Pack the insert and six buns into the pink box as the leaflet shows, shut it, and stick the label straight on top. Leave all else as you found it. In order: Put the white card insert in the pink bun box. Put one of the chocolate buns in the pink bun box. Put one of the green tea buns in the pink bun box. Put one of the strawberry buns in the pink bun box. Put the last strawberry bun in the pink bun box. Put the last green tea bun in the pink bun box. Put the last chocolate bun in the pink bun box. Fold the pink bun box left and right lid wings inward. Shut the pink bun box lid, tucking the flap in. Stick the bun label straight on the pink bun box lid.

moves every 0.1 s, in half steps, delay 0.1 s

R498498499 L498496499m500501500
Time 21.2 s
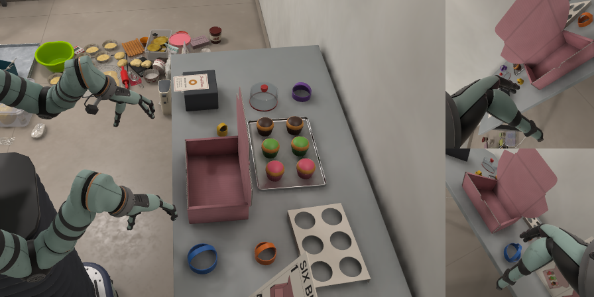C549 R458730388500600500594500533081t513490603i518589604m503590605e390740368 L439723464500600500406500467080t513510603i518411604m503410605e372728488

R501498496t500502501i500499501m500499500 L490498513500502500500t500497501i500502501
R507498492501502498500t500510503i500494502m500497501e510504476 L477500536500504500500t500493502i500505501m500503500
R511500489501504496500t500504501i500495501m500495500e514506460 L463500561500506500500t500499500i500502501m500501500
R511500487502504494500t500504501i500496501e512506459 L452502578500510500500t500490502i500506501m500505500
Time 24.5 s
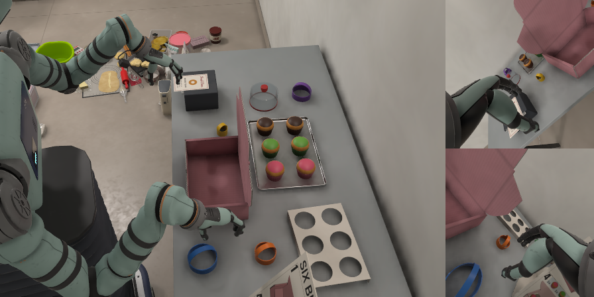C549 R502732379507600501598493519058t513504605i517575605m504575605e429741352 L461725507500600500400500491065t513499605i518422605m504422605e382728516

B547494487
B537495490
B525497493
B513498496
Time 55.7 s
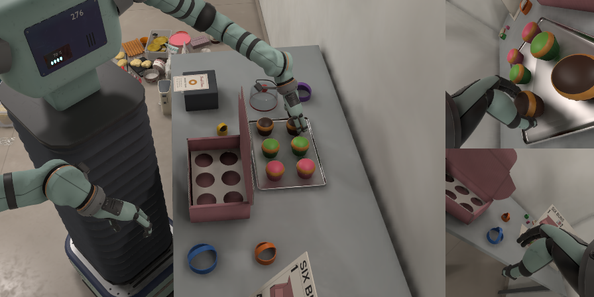C549 R449722377507600499599493486055t513505605i518573606m503573606e354664359 L557760494522597509463499593046t513493605i518434605m504435605e485702556

hold
hold
L497470501
L495440502t500493500
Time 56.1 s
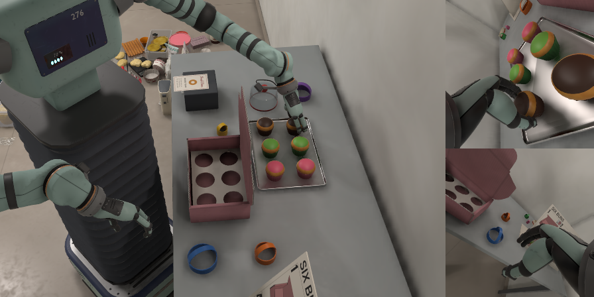C549 R449722377507600499599493486055t513505605i518573606m503573606e354664359 L557758494522597509463499593045t513493605i518434605m504435604e485701557

L484422509500504500500
L467416519500510500500e495462550
L439438536500518500500e473464564
L416468551500524500500
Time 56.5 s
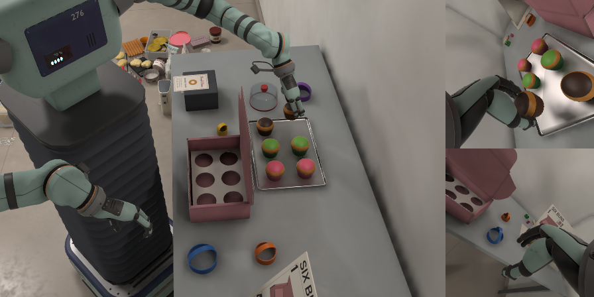C549 R449722377507600499599493486055t513505605i518573606m503573606e354664359 L550743498523597508470499595044t513492605i518434605m504435604e483694568

L403482554499528502500
L399484549499530502500
L398482535499534502500e441464552
L402480520499536502500i499505500m500503501e452466541
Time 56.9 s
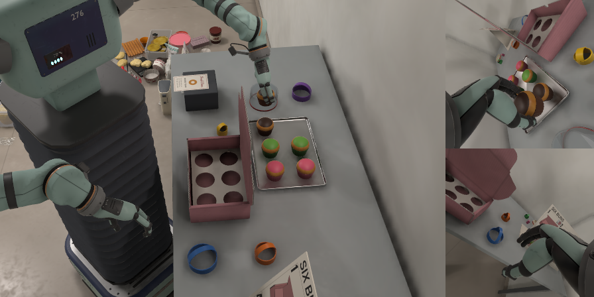C549 R449722377507600499599493486055t513505605i518573606m503573606e354664359 L528739508525597502492500600044t513491605i518434605m504435604e469685582

L409476503500536500500e466466532
L413474487500536500500e483470521
L416472469499534502500e498480510
L420474451501526503500e512496498
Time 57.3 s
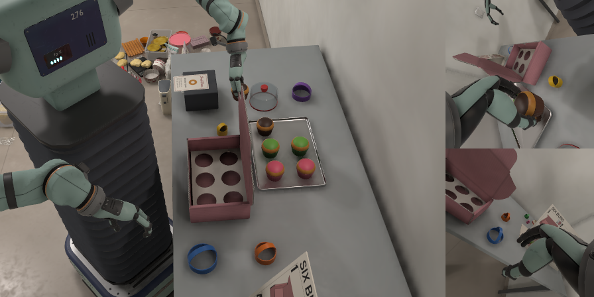C549 R449722377507600499599493486055t513505605i518573606m503573606e354664359 L509734504525597496519500598043t513491605i517435605m503436606e464679587

L436482434501504503500e518524481
L453492422499482502500e516556464
L474500425497470501500e508574452
L487504435498466499500e502578445
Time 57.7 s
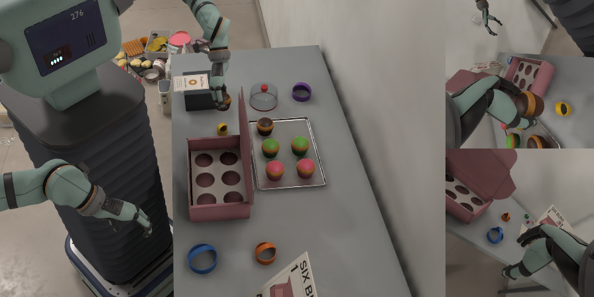C549 R449722377507600499599493486055t513505605i518573606m503573606e354664359 L499732491524597498513499599043t513491605i517435605m503436606e467685583

L495506442500464500500t501493499i500505499m500503499e496576440
L501506449499464502500e491572436
L502506451498464499500
L501508453498464499500
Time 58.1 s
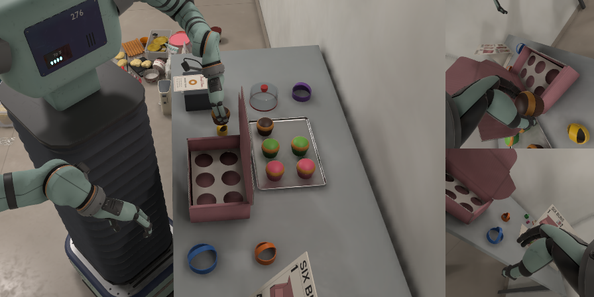C549 R449722377507600499599493486055t513505605i518573606m503573606e354664359 L499735477524597505483499598042t513491604i517436605m503437605e466706566

L503508454500464500500
L504508452500464500500
L504510452500464500500
L502516456501466498500
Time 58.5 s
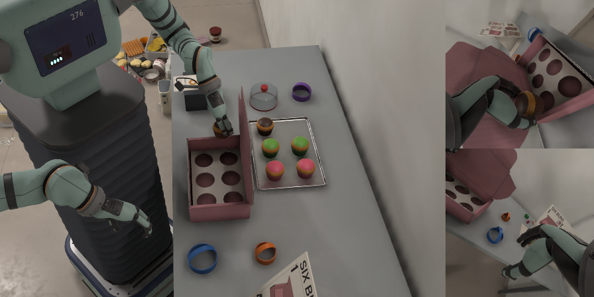C549 R449722377507600499599493486055t513505605i518573606m503573606e354664359 L501737467521597511456499590042t513491604i517436605m503437605e461717549

L500530468499474497500
L499540480498484499500
L498528493t499493500
L499508502
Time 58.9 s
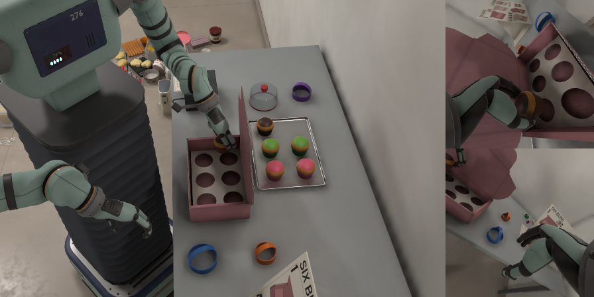C549 R449722377507600499599493486055t513505605i518573606m503573606e354664359 L501744461520597514444500583041t513491604i517436605m503437605e457721542

hold
hold
hold
hold
L499498502
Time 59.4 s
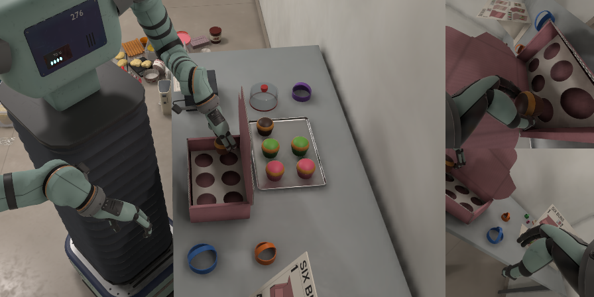C549 R449722377507600499599493486055t513505605i518573606m503573606e354664359 L501745461520597514444500583041t512491605i517436605m503437605e457721542

R499496502 L500498504
hold
hold
hold
L506512500
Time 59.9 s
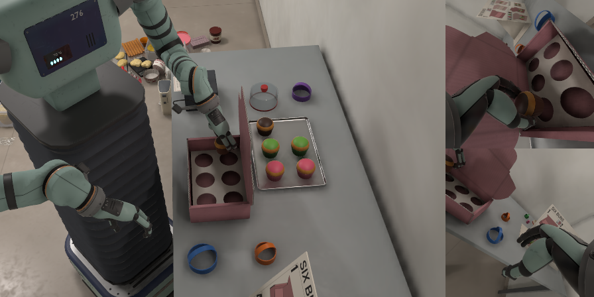C549 R449722377507600499599493486055t513505605i518573606m503573606e354664359 L501745462520597513444500583041t512491605i517436605m503437605e457721543

L515528500
L515534500
L511536500
L506538502
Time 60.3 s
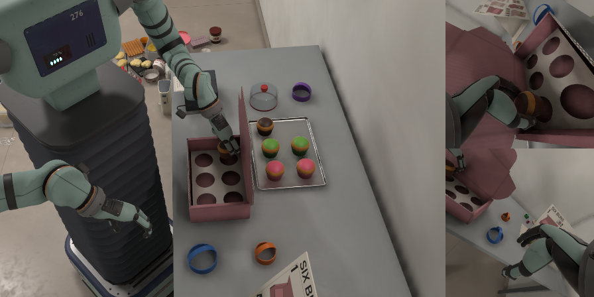C549 R449722377507600499599493486055t513505605i518573606m503573606e354664359 L504751461520597514444500583041t512491605i517436605m503437605e459720544

L501536503
L499528502
L499520502t500495500i500503500m500502500
L499510502t500498500i500501500m500501500
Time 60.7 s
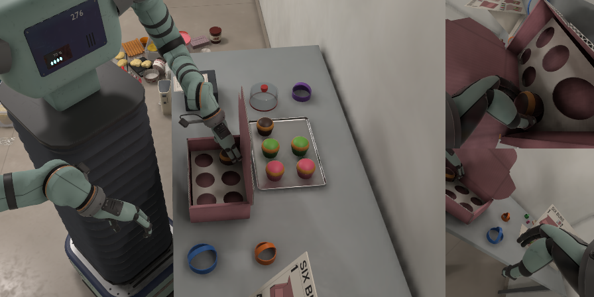C549 R449722377507600499599493486055t513505605i518573606m503573606e354664359 L505759461520597514444500583041t512491605i517436605m503437605e459720544

Lt500501500i500499500m500499500
Lt500501500i500498500m500498500
Lt500502500i500497500m500497500
Lt500502500i500497500m500497500
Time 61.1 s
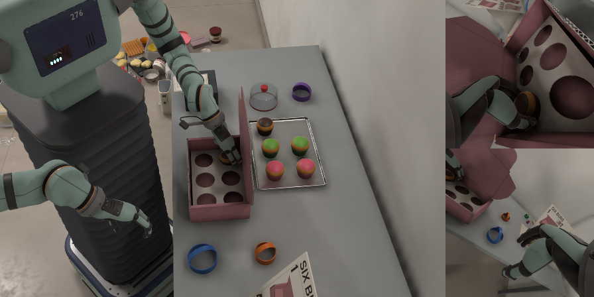C549 R449722377507600499599493486055t513505605i518573606m503573606e354664359 L504760462520597513444500583044t512493605i517435605m503436605e459720545

Lt500505500i500492500m500493500
Lt500507500i500488500m500490500
Lt500505500i501487500
Lt500502500i501489500
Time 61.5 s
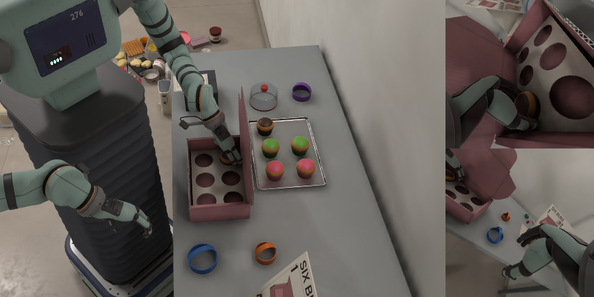C549 R449722377507600499599493486055t513505605i518573606m503573606e354664359 L505760462520597513444500583054t512497605i517430605m503429606e459720545

Lt500498500
Lm500498500
Li500502500
Li500505500
Li500505500
L497494501i500505500
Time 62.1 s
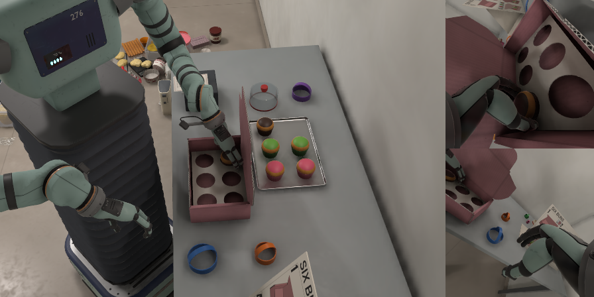C549 R449722377507600499599493486055t513505605i518573606m503573606e354664359 L505760461520597513444500583061t512497605i518422605m504424605e459720545

L497472501
L497446503i500501501
L491424512500504500500e507498505
L489416523501510498500i500499500e511492517
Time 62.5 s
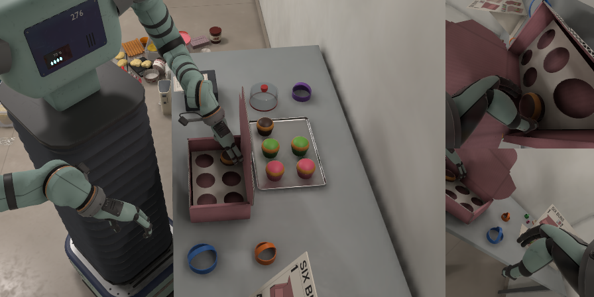C549 R449722377507600499599493486055t513505605i518573606m503573606e354664359 L504752462520597513445500583060t512497605i518425606m503424605e459720545

L490434548501520498500e516474552
L494454571501528498500m500501500
L498468583500532500500
L499474584502534501500t500501500m500500499
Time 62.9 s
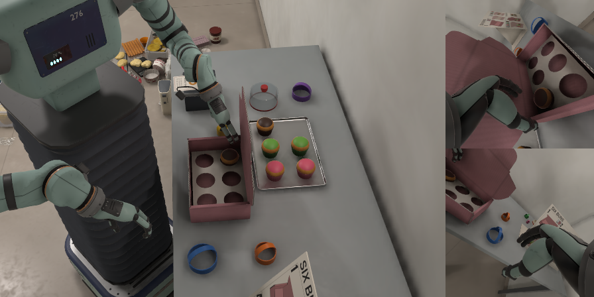C549 R449722377507600499599493486055t513505605i518573606m503573606e354664359 L502739473523597510460501591060t512497605i518424605m503424605e463710562

L499476584502536501500m500499500
L501480586500536500500i500499500
L507488591500532500500e499378590
L518500595501528498500t500501500e496378571
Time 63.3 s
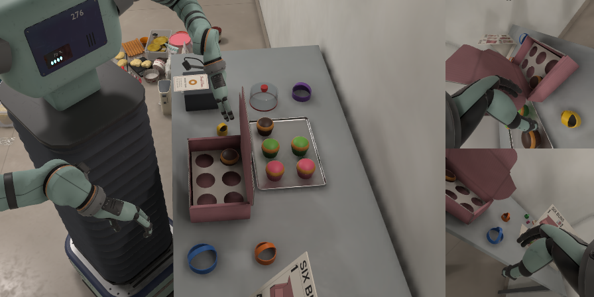C549 R449722377507600499599493486055t513505605i518573606m503573606e354664359 L502735491525597504485500599061t512497605i518424605m503423605e465686584

L537524581501518498500e503412542
L555542558500504500500i500499500e515460510
L573540516500496500500
L585528475501492498500
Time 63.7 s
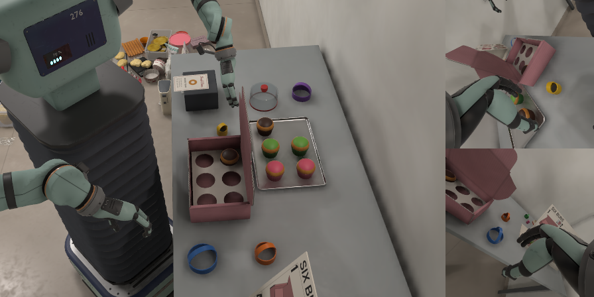C549 R449722377507600499599493486055t513505605i518573606m503573606e354664359 L511741506526597501495500600062t512498605i518423605m503423605e469675587

L586514450501490498500
L582502438500490500500t501501500m500499500
L579494430500492500500e562542434
L575492429501492498500e558542428
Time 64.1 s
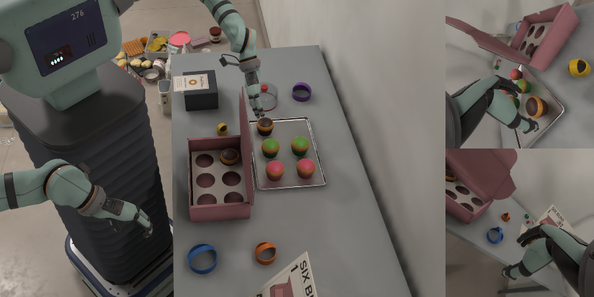C549 R450722377507600499599493486055t513505605i518573606m503573606e354664359 L531745495525597503489500599063t513498605i518423605m503423605e483684575

L573492430501492498500e555536425
L575492429500494500500t500501500i500499500e553530420
L575494429500494500500
L569498433501492498500
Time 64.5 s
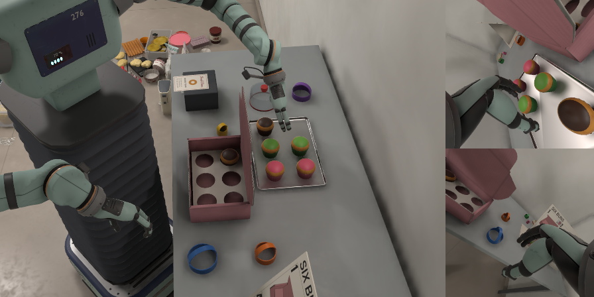C549 R449722377507600499599493486055t513505605i518573606m503573606e354664359 L546744482525597504484500599064t513499605i518422605m503422605e493689563

L549514453
L526528472
L507520488498498499500
hold
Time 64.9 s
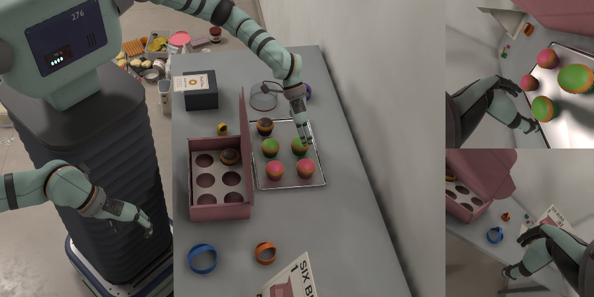C549 R449722377507600499599493486055t513505605i518573606m503573606e354664359 L558749471525597505481499598065t513500605i518422605m503422605e499694548

hold
hold
L499514502501500498500
L499528504
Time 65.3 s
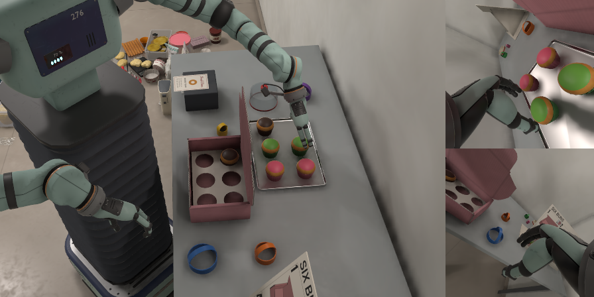C549 R449722377507600499599493486055t513505605i518573606m503573606e354664359 L558749471525597505480500598065t513500605i518422605m503422605e499695547

L499532504
L499532504t500499500i500503500m500503500
L497530503t500496500i500505500m500505500
L497526501i500505500
